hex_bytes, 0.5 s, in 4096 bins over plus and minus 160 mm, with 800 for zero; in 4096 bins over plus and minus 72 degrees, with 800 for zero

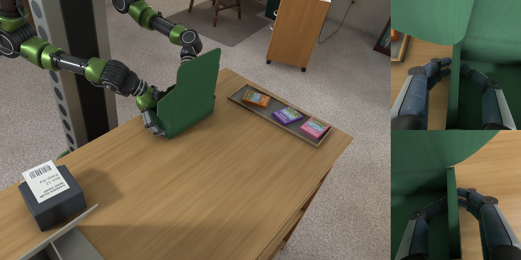R -39 723 758, 49 71 -50, -70 -2 -71, 4, tips 0 -13 142, 12 9 146, -12 9 146. L 103 718 910, 52 68 -52, -70 0 -71, 17, tips 0 17 146, 12 -17 147, -12 -17 147. Base. Camera 746, 6 68 73, 100 -9 0

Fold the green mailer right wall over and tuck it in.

80C8057F48037F8802ACC80064A86E8009F08168009B48167E07EC80E7EE804800F6180079A8008008398018008367FE800800800
